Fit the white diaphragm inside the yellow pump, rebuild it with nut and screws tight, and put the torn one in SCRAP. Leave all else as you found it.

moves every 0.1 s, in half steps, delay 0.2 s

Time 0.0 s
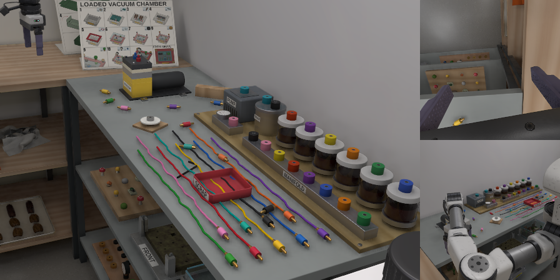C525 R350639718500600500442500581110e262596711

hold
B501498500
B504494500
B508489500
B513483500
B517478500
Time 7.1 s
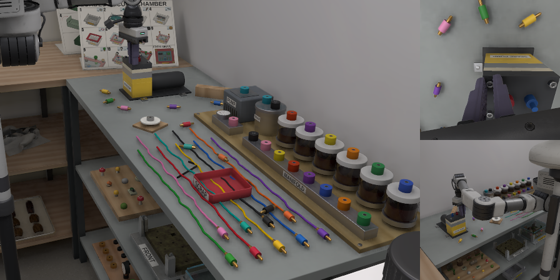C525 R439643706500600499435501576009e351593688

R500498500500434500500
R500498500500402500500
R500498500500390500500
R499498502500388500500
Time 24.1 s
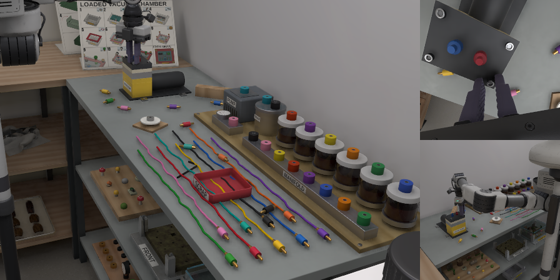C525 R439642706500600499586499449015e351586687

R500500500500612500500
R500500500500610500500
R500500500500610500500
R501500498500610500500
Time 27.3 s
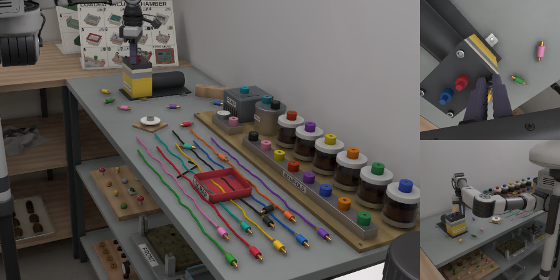C525 R439642706500600500507500400008e351590688

R500500500498388499500
R500500500498388499500
R500500500498388499500
R500500500498388499500
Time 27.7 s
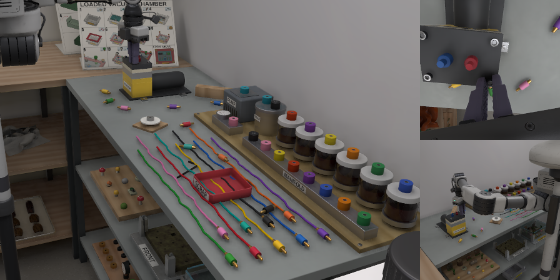C525 R439642706500600500579500438008e351587687

R500500500500388500500
R500500500500390500500
R500500500500390500500
R500500500500388500500
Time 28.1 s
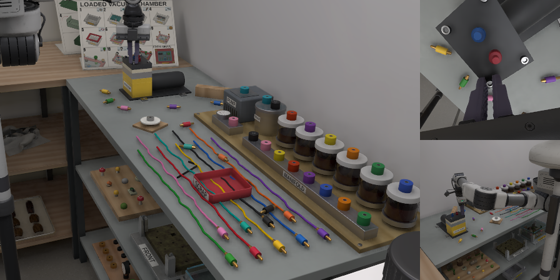C525 R439642706500600499598500517008e352581686

R500500500500392500510
R500500500500414500507e500486496
R500498500501438498500
R500498500500466500500
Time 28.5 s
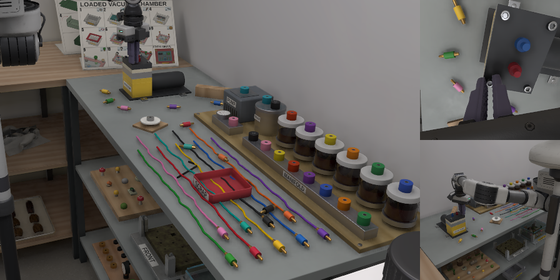C525 R439642706500600499554501584008e352576685

hold
hold
hold
hold
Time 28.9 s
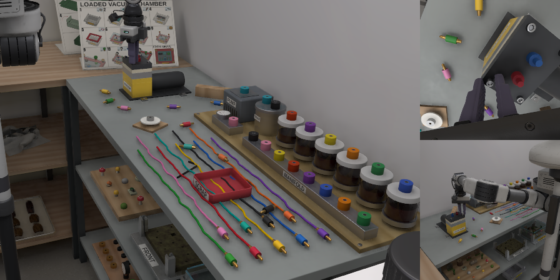C525 R439642706500600499527501596015e352574685

hold
R500502500500528500500
R500502500500558500500
R500500500500582500500
R500500500500600500500
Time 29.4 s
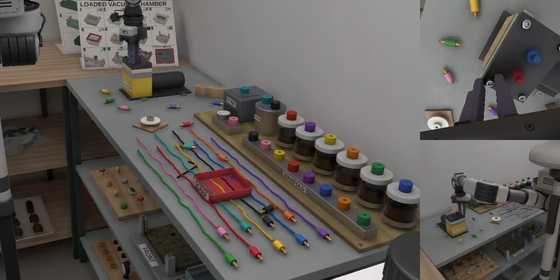C525 R439642706500600499541501591015e352575685

R500500500500608500500
R500500500500608500500
R499500502500608500500e496530507
R500500500500608500500
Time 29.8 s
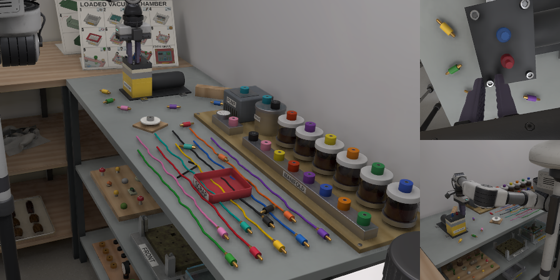C525 R439642706500600499592500539015e352579686

R500502500500610500500
R500500500500610500500
R500500500500608500500
R500500500500608500500
